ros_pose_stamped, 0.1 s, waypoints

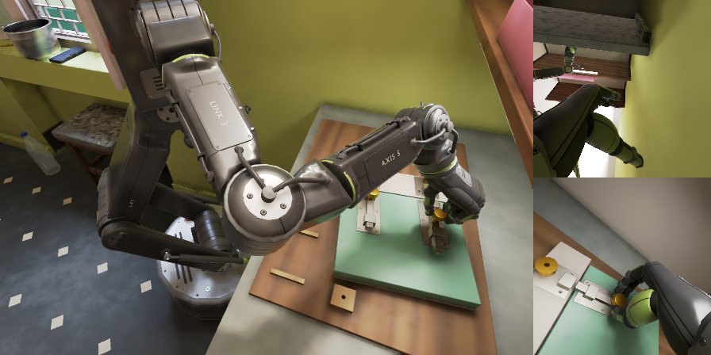R 436 -524 881, -1 1 -100, 73 -68 -1, 19, tips 15 30 124, 24 63 125, 6 64 125, -10 41 56, -22 42 51. L 227 188 798, 62 28 73, -45 89 3, 96, tips 15 12 123, 21 -106 124, 4 -106 125, -13 -107 122, -28 -104 102. Base. Camera -3 -711 1344, 24 65 -72, 92 -38 -3
right_pose: {position: {x: 0.4359, y: -0.5240, z: 0.8813}, orientation: {x: -0.916, y: -0.400, z: 0.000, w: 0.006}}
right_gripper: {position: 0.0186}
right_thumb: {thumb_x: 0.0155, thumb_y: 0.0299, thumb_z: 0.1240}
right_index: {index_x: 0.0242, index_y: 0.0631, index_z: 0.1253}
right_middle: {middle_x: 0.0063, middle_y: 0.0638, middle_z: 0.1254}
right_ring: {ring_x: -0.0103, ring_y: 0.0415, ring_z: 0.0565}
right_little: {little_x: -0.0219, little_y: 0.0418, little_z: 0.0511}
left_pose: {position: {x: 0.2274, y: 0.1881, z: 0.7977}, orientation: {x: -0.069, y: 0.360, z: 0.221, w: 0.904}}
left_gripper: {position: 0.0960}
left_thumb: {thumb_x: 0.0150, thumb_y: 0.0121, thumb_z: 0.1231}
left_index: {index_x: 0.0211, index_y: -0.1057, index_z: 0.1242}
left_middle: {middle_x: 0.0040, middle_y: -0.1063, middle_z: 0.1253}
left_ring: {ring_x: -0.0125, ring_y: -0.1069, ring_z: 0.1216}
left_little: {little_x: -0.0281, little_y: -0.1044, little_z: 0.1022}
base: {forward: 0.0000, left: 0.0000, turn_left: 0.000}

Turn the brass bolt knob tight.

right_pose: {position: {x: 0.4381, y: -0.5227, z: 0.8821}, orientation: {x: -0.997, y: -0.079, z: 0.000, w: 0.005}}
right_gripper: {position: 0.0029}
right_thumb: {thumb_x: 0.0165, thumb_y: 0.0368, thumb_z: 0.1220}
right_index: {index_x: 0.0231, index_y: 0.0599, index_z: 0.1243}
right_middle: {middle_x: 0.0065, middle_y: 0.0606, middle_z: 0.1243}
right_ring: {ring_x: -0.0101, ring_y: 0.0433, ring_z: 0.0557}
right_little: {little_x: -0.0216, little_y: 0.0419, little_z: 0.0509}
left_pose: {position: {x: 0.2274, y: 0.1878, z: 0.7977}, orientation: {x: -0.069, y: 0.360, z: 0.220, w: 0.904}}
base: {forward: -0.0003, left: -0.0001, turn_left: -0.001}
